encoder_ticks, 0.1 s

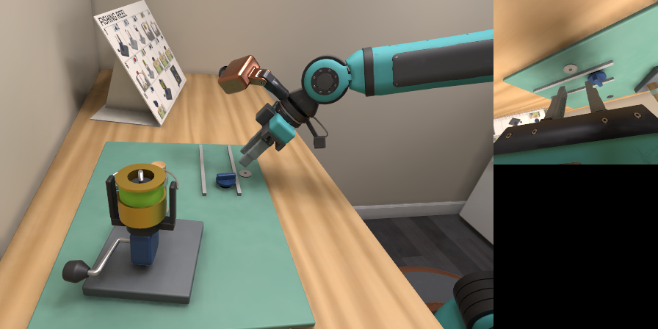R joints 44 -7 115 10 37 -15, 533 -425 61, 48 -32 -82, 57 82 1, 36. Base. Camera 881 82 408, -49 -70 -52, -85 51 11
2549,1968,3361,2156,2472,1877,36,0,0,2048

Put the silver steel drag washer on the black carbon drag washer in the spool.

2551,1971,3374,2155,2458,1875,36,0,0,2048
